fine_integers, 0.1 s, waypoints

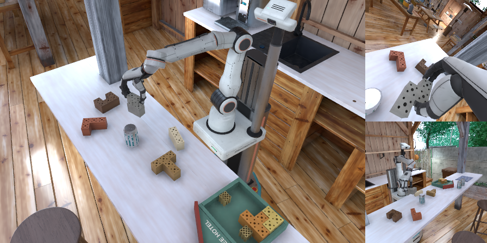R 498 -182 191, 0 -1 -100, 37 -93 1, 73, tips 22 19 177, 34 113 178, 9 113 177, -14 58 83, -30 58 75. Base. Camera 951 930 1133, -41 -61 -69, -84 55 1
49753,-18205,19150,30725,5858,37,7255,2165,1879,17654,3384,11266,17800,877,11263,17747,-1413,5765,8304,-3043,5790,7509,0,0,0

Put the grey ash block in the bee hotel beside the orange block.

50034,-15590,20125,30654,6594,16,5845,2365,5191,17044,3253,9571,17498,812,9559,17352,-1459,5851,8086,-3005,5836,7356,4,40,0
